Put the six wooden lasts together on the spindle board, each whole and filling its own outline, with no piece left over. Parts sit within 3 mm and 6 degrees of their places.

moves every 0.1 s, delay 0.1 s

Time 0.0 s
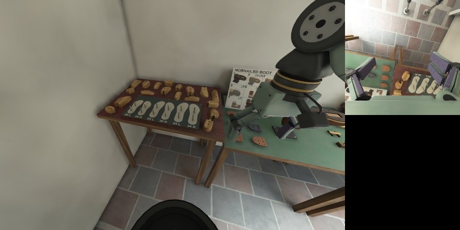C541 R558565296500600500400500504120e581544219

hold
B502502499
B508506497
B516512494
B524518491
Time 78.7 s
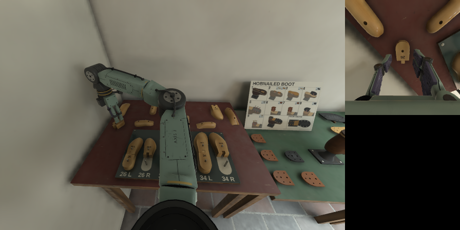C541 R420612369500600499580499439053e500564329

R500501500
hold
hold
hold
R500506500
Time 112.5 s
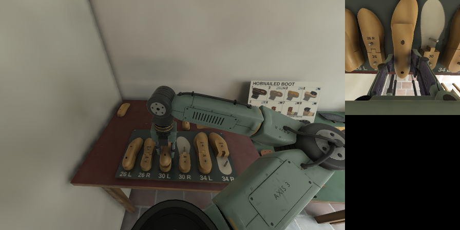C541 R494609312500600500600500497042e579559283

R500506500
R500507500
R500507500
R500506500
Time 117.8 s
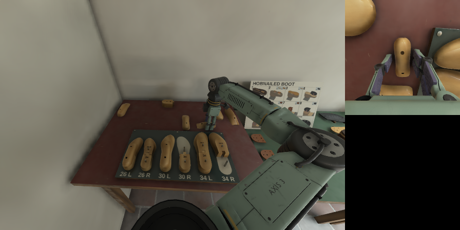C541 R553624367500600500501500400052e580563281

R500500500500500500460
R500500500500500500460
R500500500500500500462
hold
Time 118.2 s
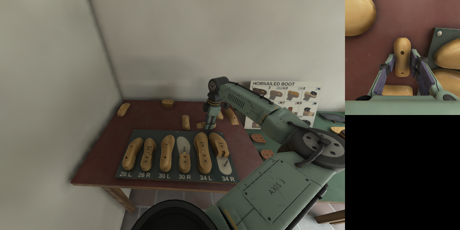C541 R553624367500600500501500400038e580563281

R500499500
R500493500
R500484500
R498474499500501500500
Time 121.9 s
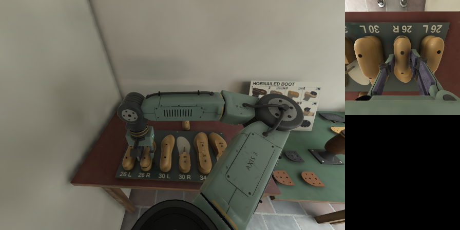C541 R473614311500600500400500505037e563552301

hold
R500500500500500501510
hold
R500500500500500500500
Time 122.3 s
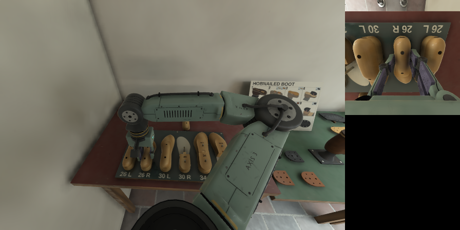C541 R473615311500600500400500505038e563552301

hold
hold
hold
R500493500500500500511
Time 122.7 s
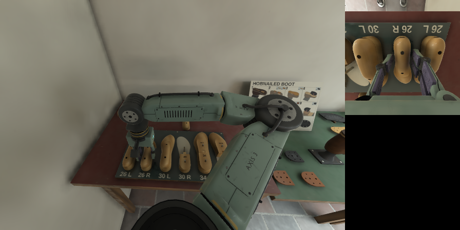C541 R473615311500600500400500505047e563552301

R501485500
R503477502
R508473505
R522478514500499500500e515499483
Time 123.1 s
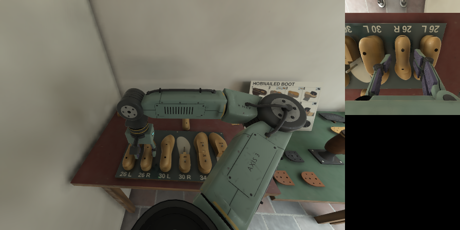C541 R473609311500600500400500505058e563551300

R536486523e523507476
R548491531500499500500e528515472
R554494534500498500500e526519473
R556496536e523518475
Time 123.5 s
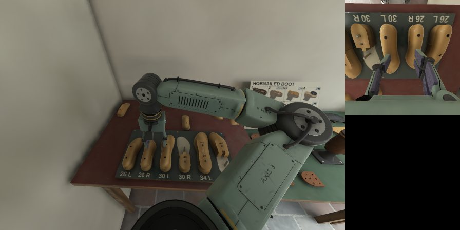C541 R486602320499600500400499504058e571553291

R557498537500498499500e518511476
R557499537e513496474
R556500535501498499500e509496479
R555500536e507503487
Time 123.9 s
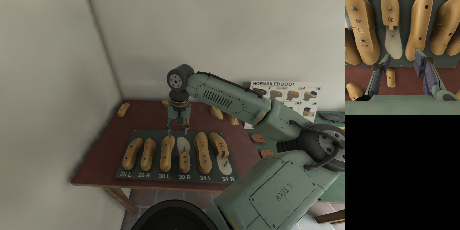C541 R512601336499600499400499501058e580557278

R557501537501498499500e505507493
R556502537e502505498
R557502536500498499500e499493498
R556503536e496489502
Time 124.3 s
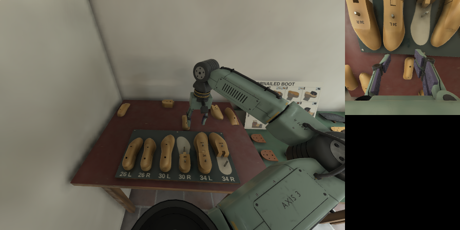C541 R533601350499600499400499499058e582559276

R557502537501498499500e495496509
R557504538e494504515
R556505538501498499500e492506519
R556506537e489506523
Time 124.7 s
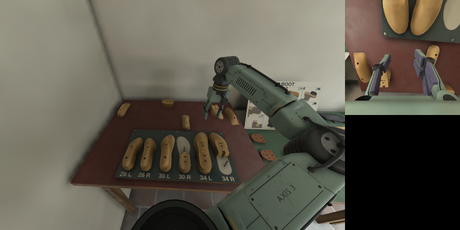C541 R556602364498600499400498496058e580558279

R555506536501498498500e485505527
R553507536
R550508535501498498500
R543510530
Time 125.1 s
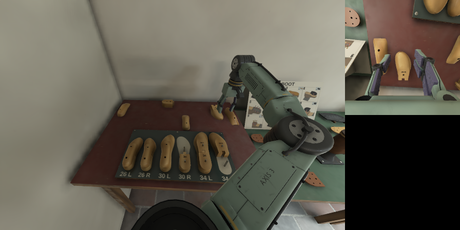C541 R579604379499600499400498494058e574561291

R535511524
R525511518
R515512512501499498500
R507511507
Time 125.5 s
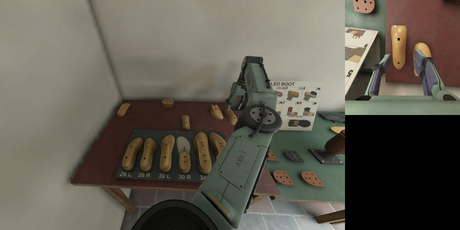C541 R594608388499600499400499493058e561564307

R503507504
R500503502
hold
hold
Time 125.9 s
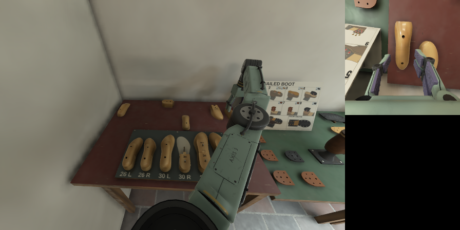C541 R596612390500600499400500492058e558566310

R500507501
R500515501
R500523501
R499525501
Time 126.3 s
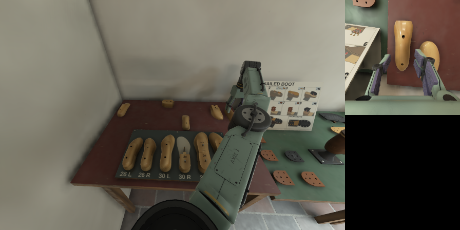C541 R596616390500600500400500492058e560569308

R500521500
R500517500
R500508500
hold
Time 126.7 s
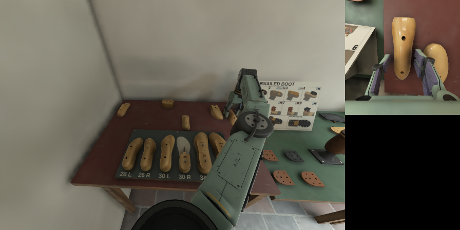C541 R596623390500600500400500492058e562572307

hold
R500500500
hold
R500500500500500500460
R500500500500500500460
R500500500500500500460
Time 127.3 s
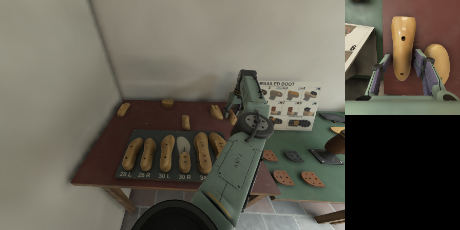C541 R596624390500600500400500492057e563572307

R500500500500500500460
R500500500500500500490
R500500500500500500490
R500497500500500500490
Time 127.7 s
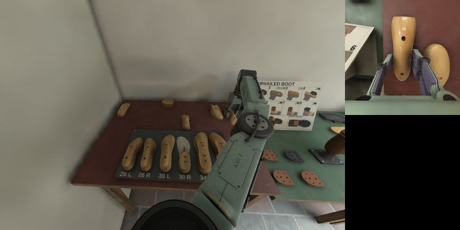C541 R596624390500600500400500492046e563572307

R500490500
R499479499500499500500e497487500
R498469497500497500500e497481499
R494467492500490500500
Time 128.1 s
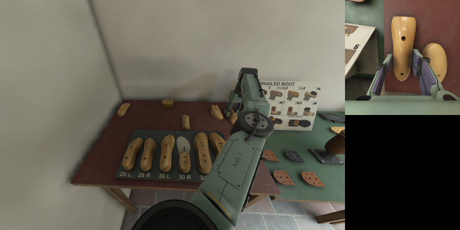C541 R596619390500600500400500491045e562568307

R487475483500481500500
R481483474500472501500
R476486467500465501500
R471488463500459501500e530494456
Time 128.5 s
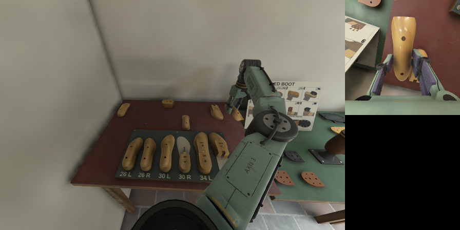C541 R591610384501600500405501468045e570564297

R469490461499456501500e524493458
R470491460499456501500e520496462
R469492460499455501500e517500465
R469493461499455501500e514502468
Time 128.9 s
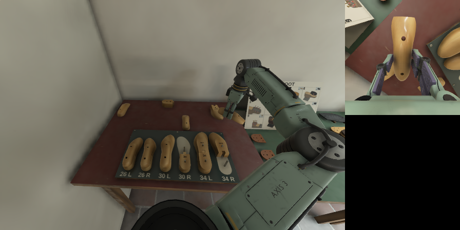C541 R579605368501600501441501420045e581562279

R469493461499455501500e509490469
R470494462499456501500e507488469
R469495460499455501500e507494471
R470496461499456501500e507500473
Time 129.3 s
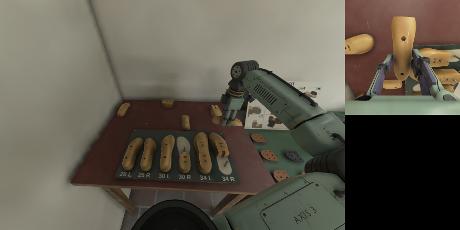C541 R565602350501600501508501400045e587559263

R470497461499456501500e504492472
R469497461499455500500e504496474
R469497460500455500500e504502477
R469499461499456501500e502497476
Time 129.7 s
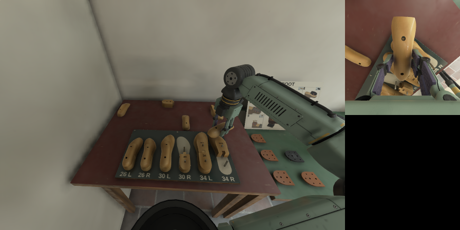C541 R554601336501600500560500420045e588558254

R469501461499455501500e502499478
R470503462499456501500e502504482
R474506467499461501500e501501484
R479509473499469501500e500499486
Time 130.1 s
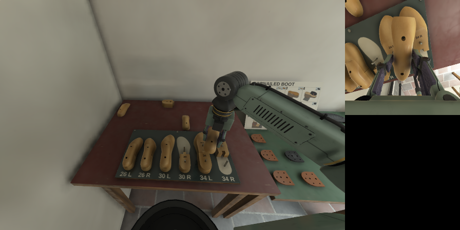C541 R542602320501600500595499469045e589558245

R487512484500482501500e500502492
R494513494500492501500
R499510499
R500506500
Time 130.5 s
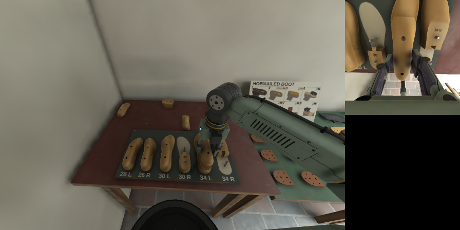C541 R536607312500600500600500499045e590560241

hold
hold
hold
R500501500501500500500
R500503499
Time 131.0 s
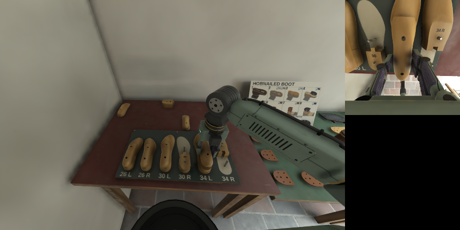C541 R536608312500600500600500499045e590560241

R500505499
R500506500
R500506500
R500507500
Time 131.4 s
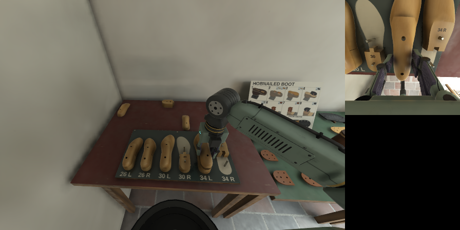C541 R536610312500600500600500499045e590561241

R500506500
R500504500
hold
R500500500
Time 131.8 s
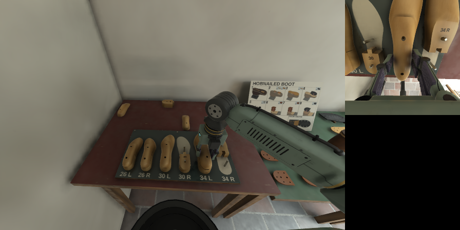C541 R536612312500600500600500499045e590563241

R500500500
hold
R500500500500500500510
R500500500500500500509
hold
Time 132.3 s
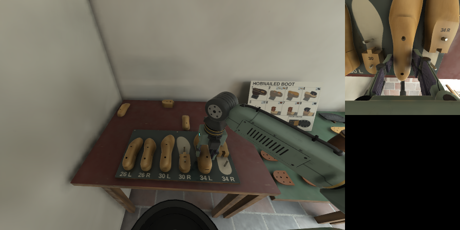C541 R536613312500600501600500499050e590563241

hold
hold
hold
R500493500500500500512
R500485500e497489500
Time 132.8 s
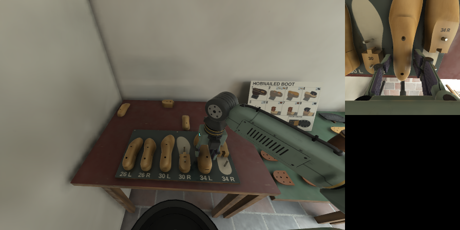C541 R536612312500600500600500499055e590563241

R501475503500503500500
R503471507500508500500
R510476517500519500500e494480507
R516487527500531500500e493478511
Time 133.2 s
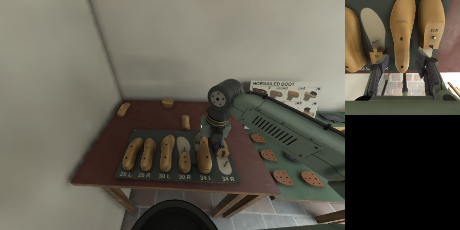C541 R537602314500600501600500491067e589558241

R520494535500540500500e492478515
R522497539500544500500e492480519
R523499540500545500500e494489523
R523500541501546500500e497500527
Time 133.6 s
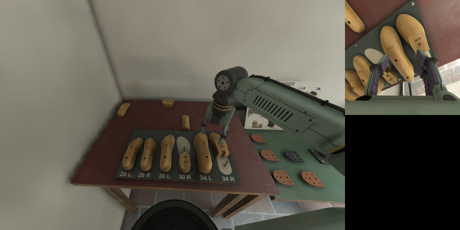C541 R545600329500600500579500438067e586549247

R522502540501545500500e496501527
R523503541501546500500e494499528
R523503540500546499500e496507530
R523504540500546499500e495508531
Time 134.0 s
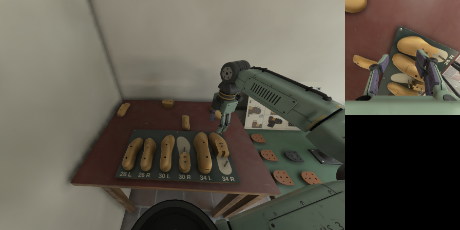C541 R554600345499600500524500403067e584548259

R523505540501545499500e491501531
R523505541501546499500e488498530
R522506539501545500500e487499531
R523507541501546500500e486502533
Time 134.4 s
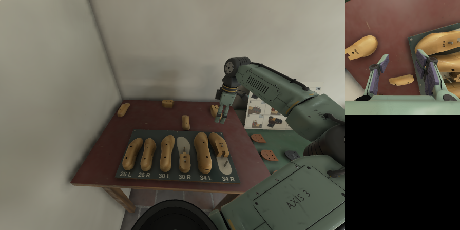C541 R564602362500600500461499408067e581549272

R523508541500546499500e483503536
R523508541500546499500e481507538
R523510541501546499500e479511539
R522512539501545499500e477514539
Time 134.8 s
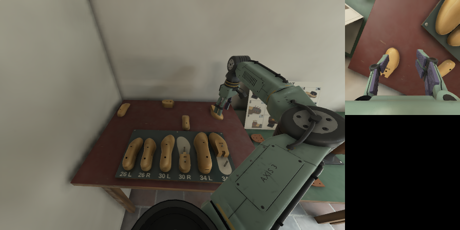C541 R573605378499600499413499451067e574551287

R520513535501540499500e475514538
R516513529500533499500
R511512520500523499500
R506510513501514499500
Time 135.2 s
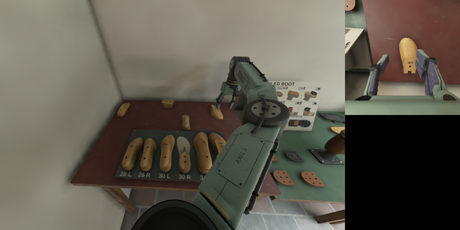C541 R581609392499600499400499503067e563557303

R504508506501506499500
R502505503
R500503501500501500500
hold
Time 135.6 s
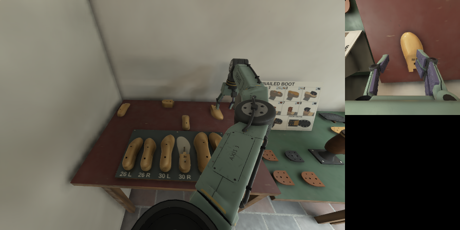C541 R582612394500600500401500511067e559560307

hold
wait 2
B506506500
B515515500
B522522500
